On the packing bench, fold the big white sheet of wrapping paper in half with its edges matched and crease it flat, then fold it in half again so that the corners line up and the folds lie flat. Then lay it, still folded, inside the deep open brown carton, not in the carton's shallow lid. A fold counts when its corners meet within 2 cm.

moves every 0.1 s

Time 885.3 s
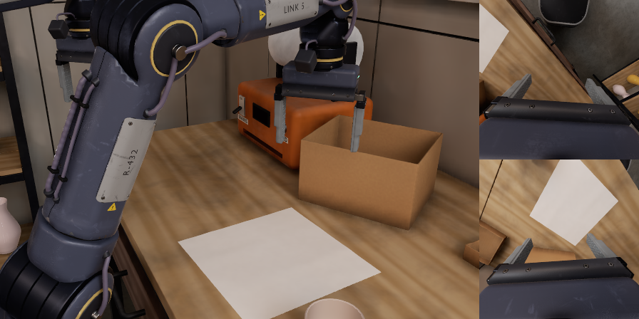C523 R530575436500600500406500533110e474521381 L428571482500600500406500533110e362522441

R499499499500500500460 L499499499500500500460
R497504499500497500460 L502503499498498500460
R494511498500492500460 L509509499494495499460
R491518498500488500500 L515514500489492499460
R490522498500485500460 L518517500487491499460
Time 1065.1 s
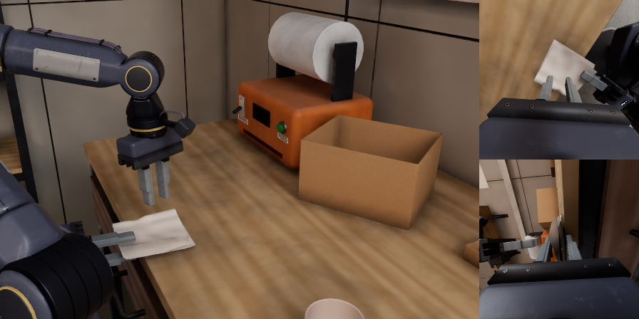C523 R451624438592503539497600498028e385545410 L460608450504600497435500424025e380534451

L489492528488501488500
R499501499 L488498526487501487500
R500501499 L489499525487502486500
R500502499 L490500525487502486500
R500502499 L490500524487502487500
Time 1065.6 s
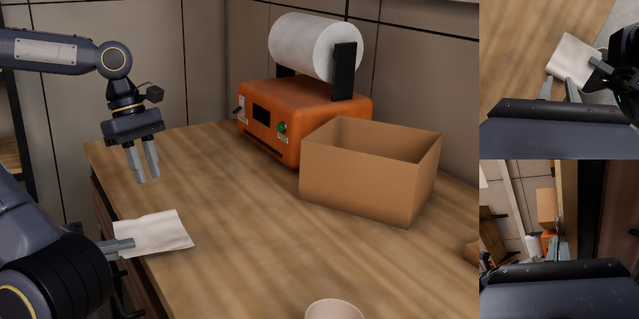C523 R451624438592503539497600498002e384546410 L455604465525594476433499426025e363537465

L489500526487501486500
L489499525488501486500
L489499525488502487500
L490500525487502487500
L490500524487502487500e481532524
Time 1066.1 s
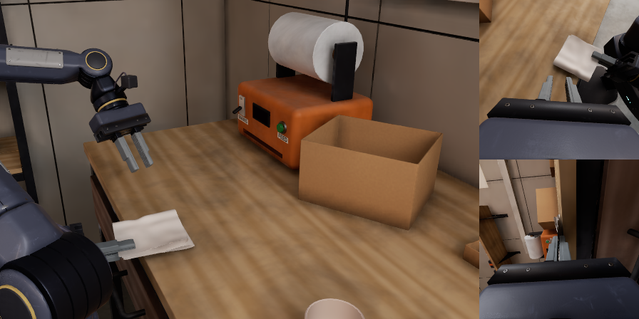C523 R451625438592503539497600498002e384546411 L449604480547575453430499429025e350548476

L490500525487501487500
L491499522488501488500
L492499518490501490500
L495500512494501493500
L498500505497501496500
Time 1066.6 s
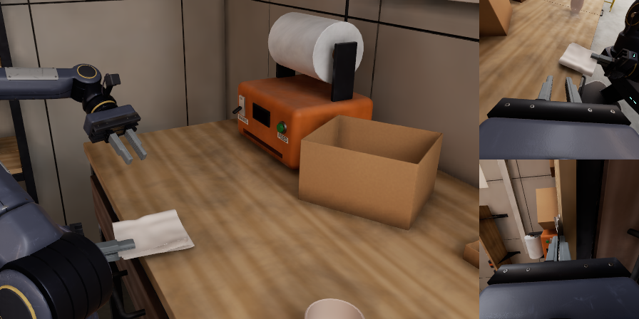C523 R451625439592503539497600498002e384546410 L444604490558556440429500430025e344561485

L500500501
hold
L500499499500500500500
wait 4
R501500499
hold
hold
hold
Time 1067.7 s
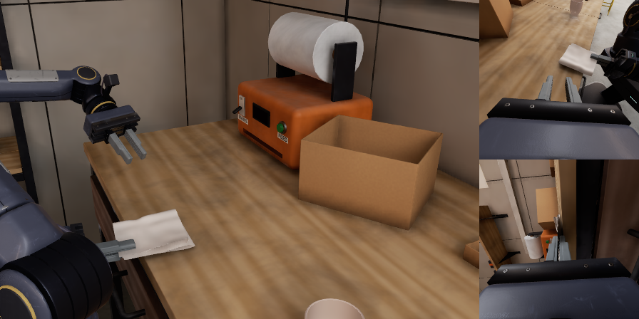C523 R451625438592503539497600498002e384546411 L444604491559553439428500431025e344563486

R500487499494500498500
R500473500487499495500
R499463501477499490500
R499458502468498486500
R498460503464498484500
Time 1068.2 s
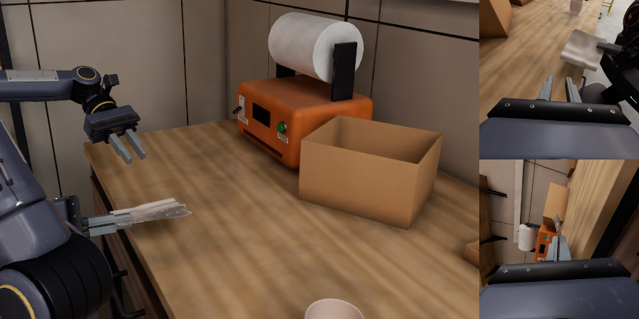C523 R450609439592504539512591461002e398532405 L444604491559553439428500431025e344563486

R498465503464498484500
R498470503463498483500
R498474503463497483500
R498478504463497484500
R498482503463498484500
